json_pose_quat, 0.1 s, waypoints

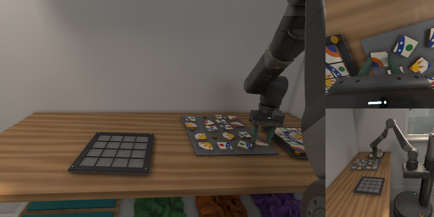R 544 -175 28, -1 0 -100, 18 98 0, 47. Base. Camera -71 276 387, 94 -7 -34, -6 -100 3
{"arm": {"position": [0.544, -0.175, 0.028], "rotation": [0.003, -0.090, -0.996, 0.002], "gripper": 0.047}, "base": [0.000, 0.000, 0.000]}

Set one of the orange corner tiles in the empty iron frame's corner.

{"arm": {"position": [0.544, -0.172, 0.045], "rotation": [0.002, -0.092, -0.996, -0.002], "gripper": 0.038}}
